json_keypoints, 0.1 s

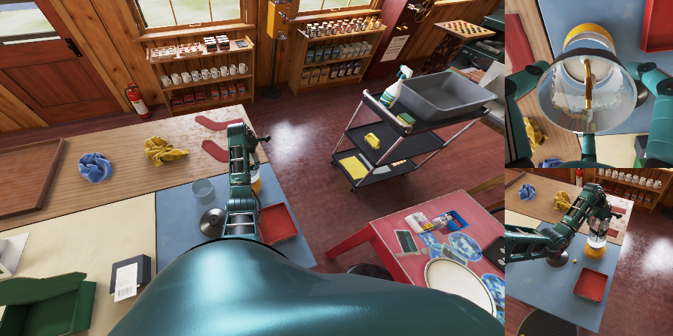R 604 -157 1043, 0 0 -100, -80 60 0, 104, tips 0 -62 152, 50 29 152, -52 30 152. Camera 100 -22 1710, 55 -18 -81, -31 -95 0
{"arm": {"points": [603.6, -157.4, 1163.0, 653.4, -194.0, 1043.0, 554.2, -120.3, 1043.0], "thumb": [0.0, -62.3, 152.3], "index": [50.3, 29.1, 152.2], "middle": [-51.8, 29.9, 152.5]}}

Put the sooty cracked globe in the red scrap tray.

{"arm": {"points": [603.9, -157.6, 1215.1, 647.6, -189.7, 1094.9, 560.0, -124.7, 1095.2], "thumb": [0.0, -49.6, 152.4], "index": [33.5, 19.7, 151.1], "middle": [-34.9, 20.5, 151.4]}}
